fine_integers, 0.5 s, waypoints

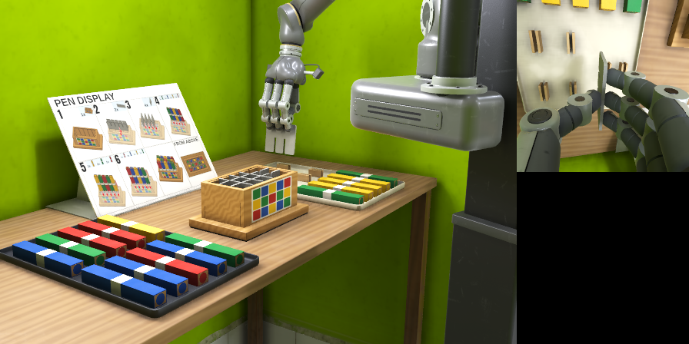R 696 -77 168, -6 19 -98, -36 91 20, 0, tips 0 -12 176, 30 10 178, 0 10 178, -30 9 178. Base. Camera -644 863 433, 82 -53 -24, -54 -84 0
69607,-7740,16831,5841,-30449,-3092,0,0,-1247,17564,3034,1027,17800,0,991,17777,-3034,910,17824,0,0,0

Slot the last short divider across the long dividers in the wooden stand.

54000,4845,19313,5485,-29030,-7640,23,0,-25,16976,3034,322,17517,0,492,17553,-3034,146,17531,-2,0,1
